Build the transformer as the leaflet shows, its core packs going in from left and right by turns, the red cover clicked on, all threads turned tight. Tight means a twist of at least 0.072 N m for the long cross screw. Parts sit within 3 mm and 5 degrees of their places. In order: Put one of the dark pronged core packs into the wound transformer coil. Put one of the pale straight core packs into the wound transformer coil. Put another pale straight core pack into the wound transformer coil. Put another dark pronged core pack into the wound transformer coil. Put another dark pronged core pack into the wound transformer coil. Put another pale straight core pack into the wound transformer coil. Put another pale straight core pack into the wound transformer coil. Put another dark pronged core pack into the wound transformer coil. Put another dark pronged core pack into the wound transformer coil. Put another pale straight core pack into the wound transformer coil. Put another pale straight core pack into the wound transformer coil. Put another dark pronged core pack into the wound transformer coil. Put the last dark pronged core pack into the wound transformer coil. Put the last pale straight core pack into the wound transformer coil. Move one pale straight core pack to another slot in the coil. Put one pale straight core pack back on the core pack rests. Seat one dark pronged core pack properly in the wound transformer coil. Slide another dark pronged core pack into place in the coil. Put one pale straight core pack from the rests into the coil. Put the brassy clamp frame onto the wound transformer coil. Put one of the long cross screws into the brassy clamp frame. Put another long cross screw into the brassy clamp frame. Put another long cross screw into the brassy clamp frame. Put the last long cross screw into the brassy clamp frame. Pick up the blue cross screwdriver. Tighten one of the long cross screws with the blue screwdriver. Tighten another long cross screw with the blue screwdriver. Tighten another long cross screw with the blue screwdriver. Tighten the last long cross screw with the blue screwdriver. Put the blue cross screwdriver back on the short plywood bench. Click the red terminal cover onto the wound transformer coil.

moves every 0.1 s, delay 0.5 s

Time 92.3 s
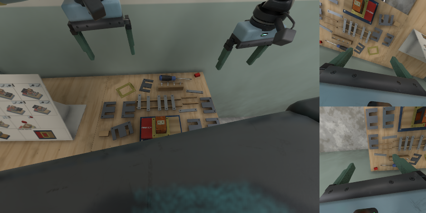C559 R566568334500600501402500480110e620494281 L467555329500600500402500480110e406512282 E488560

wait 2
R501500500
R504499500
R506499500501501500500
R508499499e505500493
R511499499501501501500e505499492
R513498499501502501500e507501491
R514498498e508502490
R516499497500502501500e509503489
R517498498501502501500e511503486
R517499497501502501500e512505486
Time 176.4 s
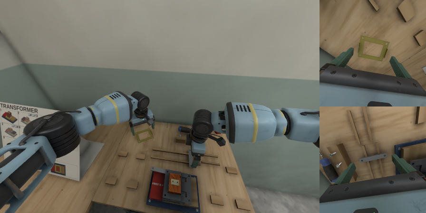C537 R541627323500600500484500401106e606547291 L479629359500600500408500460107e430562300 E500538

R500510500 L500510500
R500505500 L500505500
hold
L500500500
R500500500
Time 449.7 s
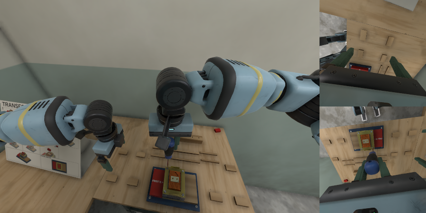C537 R509582304501600500401501515031e585531298 L458609311500600500516500599106e386549284 E500538

R501500500500444500500
R500500501500443500500
R500500501499442500500
R500500500499442499500e500505501
R500500500500442500500
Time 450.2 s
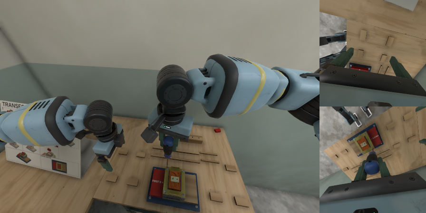C537 R509581304500600500405500531031e585530298 L458609311500600500516500599106e386549284 E500538

R500499500500442500500
R500500500499442500500
R500500501499443500500e499505501
R500500501500442500500
R500499500500442500500
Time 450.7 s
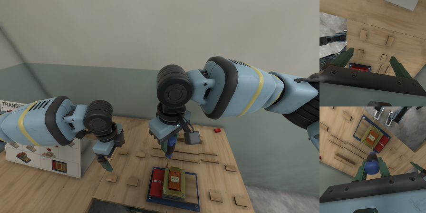C537 R509581304500600500428500430031e585533299 L458609311500600500516500599106e386549284 E500538

R499500500500442500500
R500500500500443500500e500503500
R500500500499443500500
R499500500499442500500
R499501500499441500500
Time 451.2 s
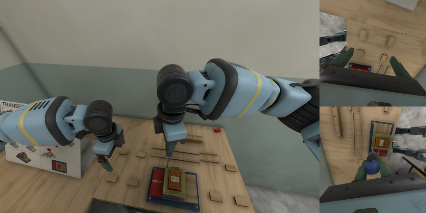C537 R509581304500600500529500404031e584537299 L458609311500600500516500599106e386549284 E500538

R500500500500442500500e499504501
R500499500500443501500
R500499499499442501500e500502500
R499499499499441500500
R499501500500446500500
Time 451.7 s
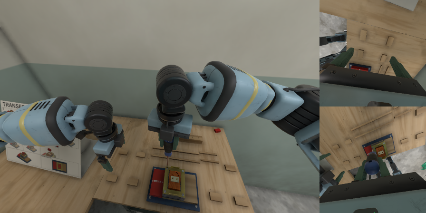C537 R508581305500600500598500481031e584540300 L458610311500600500516500599106e386549284 E500538

R500505500500466500500e501501500
R500507500e503496499
R501505500
R500502500
hold
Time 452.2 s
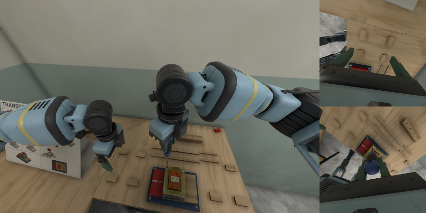C537 R508581304500600500562500578031e583542300 L458609311500600500516500599106e386549284 E500538

hold
R500502500500524500500
R500502500500548500500
R500502500500558500500e501497500
R500502500500559500500
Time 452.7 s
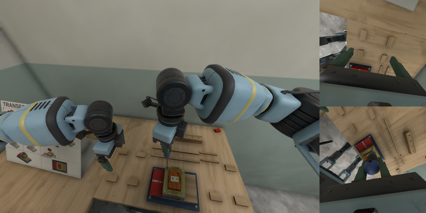C537 R508583305500600500546500589031e583542300 L458610311500600500516500599106e386549284 E500538

R500502500500559500500e503494499
R500502500500559500500
R500502500500558501500
R500502499500558501500
R500502499500559501500e502496499
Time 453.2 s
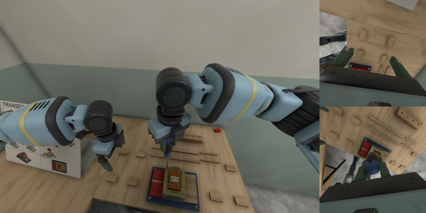C537 R508582305500600500591500541031e584541300 L458609311500600500516500599106e386549284 E500538

R500502499500559501500
R500502500500560501500
R499502500500559501500e502494499
R499502500500558501500
R499502499500558501500
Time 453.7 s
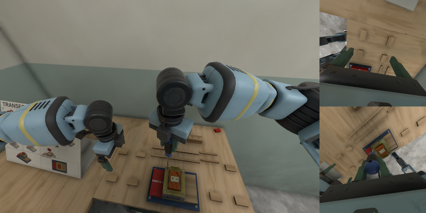C537 R509583305500600501579500438031e584539299 L458609311500600500516500599106e386549284 E500538

R499502499501558501500
R499502499501558501500e500495499
R499502500500559501500
R499502500500559501500e503492498
R499502500501558501500
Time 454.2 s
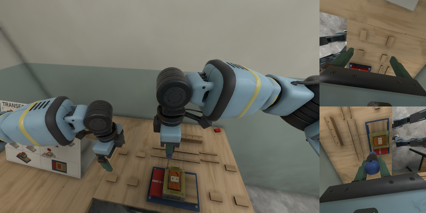C537 R509582305501600500481500402031e585535299 L458609311500600500516500599106e386549284 E500538

R499502500501559501500
R499502500501558500500
R499502500501555500500e501491498
R500498500501534501500
R500495500500509501500
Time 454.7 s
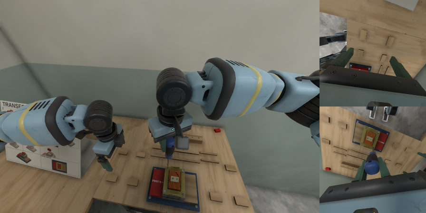C537 R509583304501600500404501472031e585531298 L458609311500600500516500599106e386549284 E500538

R500495501500478500500
R500497501500454500500
R500499500499445500500
R500500500499443500500e499508502
R500500500500442500500
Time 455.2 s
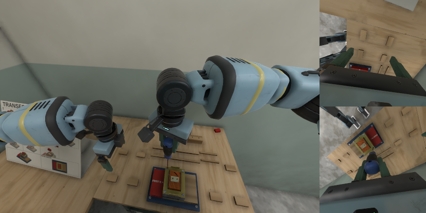C537 R509582304500600500415500552031e585527297 L458609311500600500516500599106e386549284 E500538

R500500500500442500500e500506501
R500500500499443500500
R500500501499442500500
R500500501500442500500e500506501
R500500500500442500500
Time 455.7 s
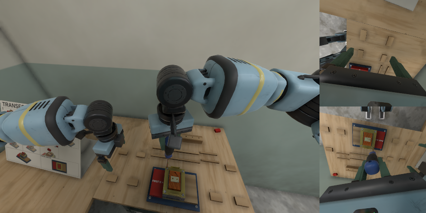C537 R509581304500600500406500467031e585530298 L458609311500600500516500599106e386549284 E500538

R500500500499442500500
R500500500499442500500e500506501
R500500501500442500500
R499499501500442501500
R499499500499442500500e498505501
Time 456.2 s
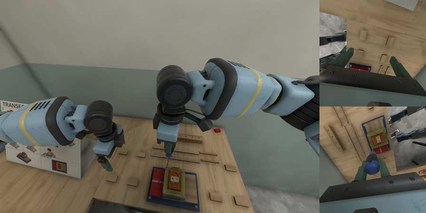C537 R509581305500600500485500401031e585535299 L458609311500600500516500599106e386549284 E500538

R500500499499441500500
R500500500500442500500e500503500
R500500500500443500500
R499500500500442500500
R499501499499442500500
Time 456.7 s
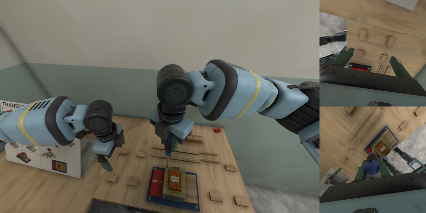C537 R508581305500600500581500441031e584538299 L458609311500600500516500599106e386549284 E500538

R500500499499442500500e501502500
R500500500499447501500
R500504500500467501500
R500507500500488500500
R500505500
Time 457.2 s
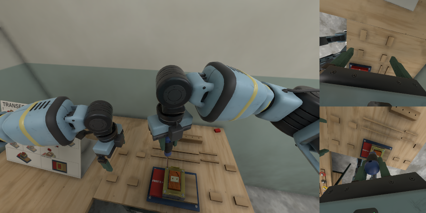C537 R508581305500600500589500545031e583541300 L458609311500600500516500599106e386549284 E500538

hold
hold
R500502500500524500500
R500502500500549500500
R500502500500558500500e502496500
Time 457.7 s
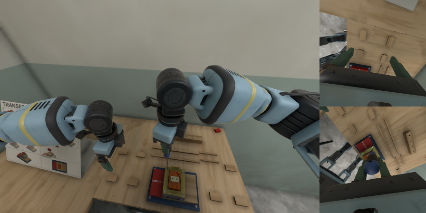C537 R508583305500600500546500589031e583544300 L458609311500600500516500599106e386549284 E500538

R500502500500558500500
R500502500500559500500
R500502500500559500500
R500502500500559500500e502495499
R500502499500559500500
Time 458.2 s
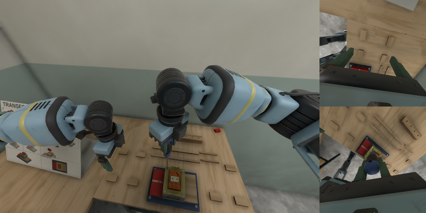C537 R508583305500600500580500559031e583543300 L458609311500600500516500599106e386549284 E500538

R500502499500559501500
R500502499500559501500
R500502499500559501500e502495499
R500502499500559501500
R499502500500559501500
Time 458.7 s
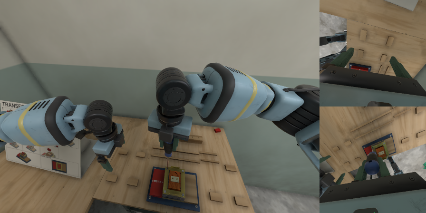C537 R509583305501600500590500457031e584540300 L458609311500600500516500599106e386549284 E500538

R499502500500559501500e502494499
R499502499500559501500
R499503499501559501500
R499503499501559501500
R499503500500559501500e502495499
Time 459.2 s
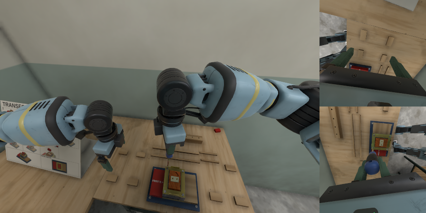C537 R509583305501600501503501400031e584538299 L458609311500600500516500599106e386549284 E500538

R499503501500558501500
R499503500501559501500
R499503500501559501500
R499502500501554501500e502492498
R499498501500534501500
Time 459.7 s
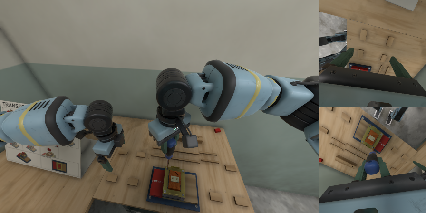C537 R509583304501600500413501451031e584535299 L458609311500600500516500599106e386549284 E500538

R499495501500509500500
R500494500500479500500
R500497500500454501500
R501500500500444501500
R501500500500443500500e500506501
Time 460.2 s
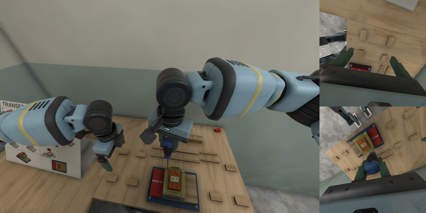C537 R509583304500600500413500549031e585531298 L458609311500600500516500599106e386549284 E500538

R500500500500443500500
R500500500499442500500
R500500500499442499500e499505501
R500499501500442500500
R500500501500442500500
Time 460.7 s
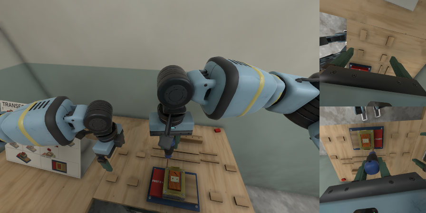C537 R509581304500600500401500488031e585533298 L458609311500600500516500599106e386549284 E500538

R500501500499442500500
R499500501500443500500e498504501
R500500501500443500500
R500500500499442500500
R500500500499443500500e500502500
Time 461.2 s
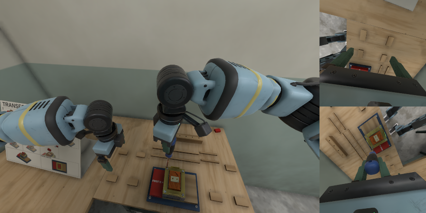C537 R509581304500600500465500406031e585536299 L458609311500600500516500599106e386549284 E500538

R499499500500442500500
R499499500500441500500
R499500500499441500500
R500500500499443501500
R500500499500443501500e501503500
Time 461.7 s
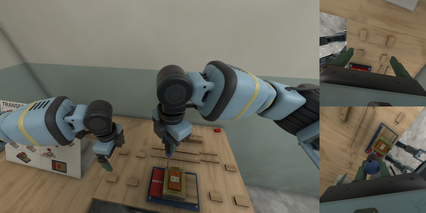C537 R509581305500600500566500425031e584540299 L458609311500600500516500599106e386549284 E500538

R500500499500442500500
R500500500500442500500
R500501500499446500500e499503500
R500504500499466500500
R499506500500488500500e502497500
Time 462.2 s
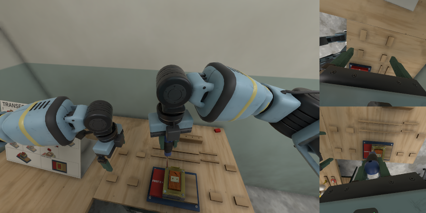C537 R508581305500600500597500524031e583542300 L458609311500600500516500599106e386549284 E500538

R500506499e502496500
hold
R500502500500500500500
hold
R500502500500504500500
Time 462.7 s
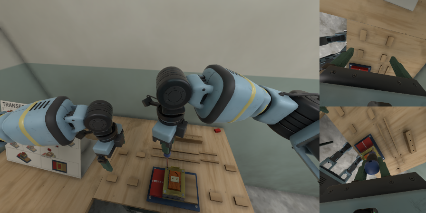C537 R508583305500600500547500588031e583544300 L458609311500600500516500599106e386549284 E500538

R500502500500524500500
R500502500500546500500
R500502500500556500500e502496499
R500502500500559500500
R501502500500559500500
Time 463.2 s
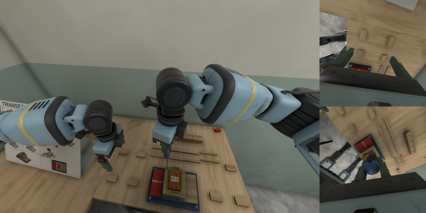C537 R508582304500600500548500588031e583542300 L458609311500600500516500599106e386549284 E500538

R501502500500559500500
R500502500500558500500e501496500
R500502499500559500500
R500502499500559501500
R500502499500558501500e502497499
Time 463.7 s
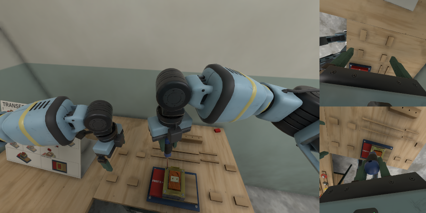C537 R508583305500600501598500520031e584541300 L458609311500600500516500599106e386549284 E500538

R500502499500559501500
R500502499500559501500e501496499
R499502499500559501500
R499502500500559501500e502494499
R499503500500558501500
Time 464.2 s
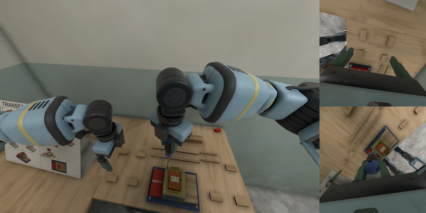C537 R509582305501600501563500422031e584539299 L458609311500600500516500599106e386549284 E500538

R499503500500558501500
R499503499501558501500e502496499
R499503499501559501500
R499503500501559501500e503493498
R499503500501559501500
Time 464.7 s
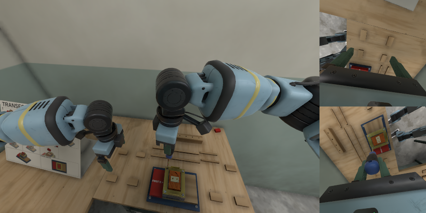C537 R509583304501600500460501408031e584535299 L458609311500600500516500599106e386549284 E500538

R499503501501560501500
R499503501501556501500
R500503501501534501500
R500502501501511501500e502497499
R500499501500503501500
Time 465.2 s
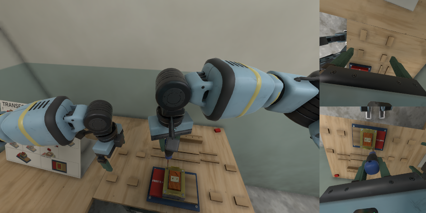C537 R509583304501600500400501492031e584532299 L458609311500600500516500599106e386549284 E500538

R500495501500500501500
R500494500500480501500
R499495500500456500500
R500500500500445500500e500505501
R500500501500443500500
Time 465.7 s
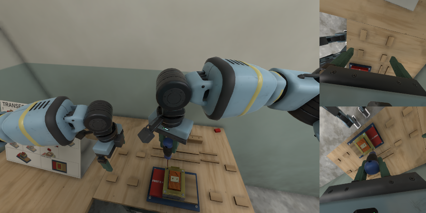C537 R509583304500600500413501550031e585529298 L458609311500600500516500599106e386549284 E500538

R501500500500442500500
R500500500499442500500
R500500500499442500500e499506501
R500500500500442500500
R500500500500442500500
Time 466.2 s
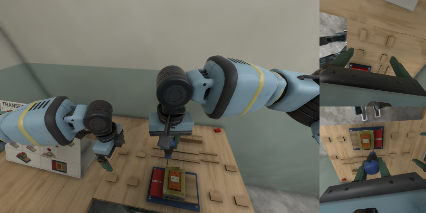C537 R509581304500600500401500489031e585531298 L458609311500600500516500599106e386549284 E500538

R500500501499442500500
R500500501499443500500e499504501
R500500501500442500500
R500499500500442500500
R499499500500442500500e500503500
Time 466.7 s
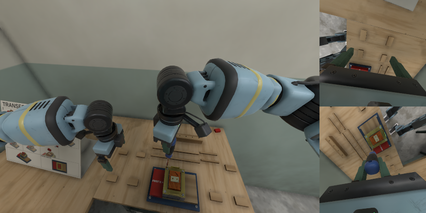C537 R509582304500600500465500406031e585535299 L458609311500600500516500599106e386549284 E500538

R499501500499442500500
R499500500499442500500
R500500500500442501500
R500500500500443501500e501504500
R500500499500443500500
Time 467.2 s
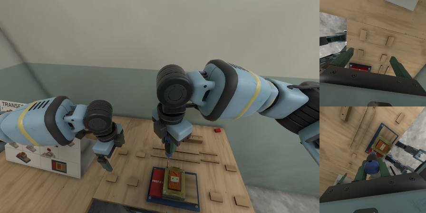C537 R509581304500600500566500425031e584538299 L458609311500600500516500599106e386549284 E500538

R499499499500442500500
R499500500499442500500
R500501500499446500500e498502501
R500504500500466500500
R500507499500488500500
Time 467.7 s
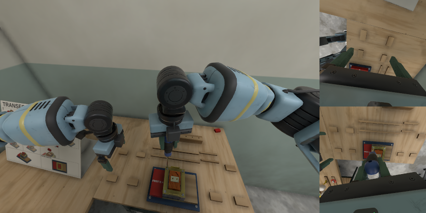C537 R508582305500600500597500524031e584541300 L458609311500600500516500599106e386549284 E500538

R500505499
hold
hold
hold
R500502500500518500500e504486498
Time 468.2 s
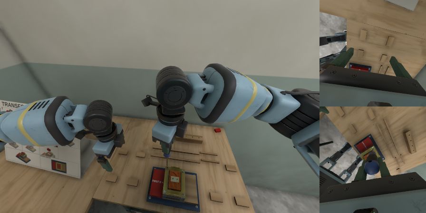C537 R508582304500600500546500589031e583543300 L458609311500600500516500599106e386549284 E500538

R500502501500535500500
R500502501500542500500
R500502500500542500500e501496500
R500502500500543500500
R500502500500540501500
R500502500500527501500
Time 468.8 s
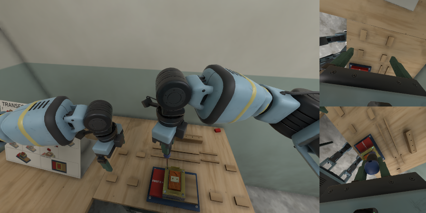C537 R508583304500600500554500584031e583541300 L458609311500600500516500599106e386549284 E500538

hold
hold
hold
R500502500499500500500
R500502500499498500500
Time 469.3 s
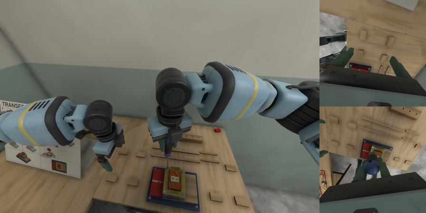C537 R508583304500600501596500527031e584538299 L458609311500600500516500599106e386549284 E500538

R500499500499498501500
R501494500
R503487504501504500500
R506484511504510499500
R513494522507518498500e508488496
